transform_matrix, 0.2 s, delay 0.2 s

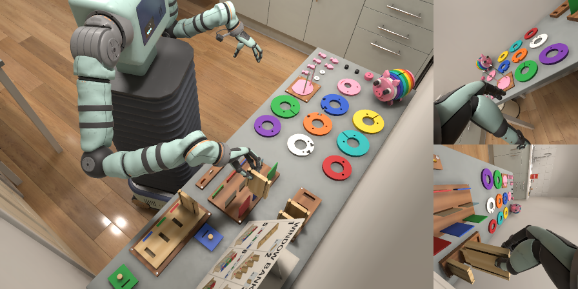R 486 -357 224, 64 -27 -72, 40 92 0, 8, tips 12 30 105, 18 49 106, 3 51 105. L 342 216 139, 0 0 -100, -100 0 0, 81, tips 13 10 103, 18 -89 104, 3 -90 105. Base. Camera 535 -814 1023, -18 54 -82, 96 28 -3
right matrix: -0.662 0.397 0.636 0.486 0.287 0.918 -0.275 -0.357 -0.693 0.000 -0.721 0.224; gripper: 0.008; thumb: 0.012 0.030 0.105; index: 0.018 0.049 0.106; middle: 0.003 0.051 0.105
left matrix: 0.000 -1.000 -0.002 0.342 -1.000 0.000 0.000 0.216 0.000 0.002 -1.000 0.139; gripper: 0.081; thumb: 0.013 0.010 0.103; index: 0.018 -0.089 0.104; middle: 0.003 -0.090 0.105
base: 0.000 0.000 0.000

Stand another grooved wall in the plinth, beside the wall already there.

right matrix: -0.662 0.396 0.636 0.406 0.284 0.918 -0.275 -0.417 -0.693 -0.001 -0.721 0.219; gripper: 0.000; thumb: 0.013 0.040 0.101; index: 0.017 0.042 0.103; middle: 0.003 0.048 0.103
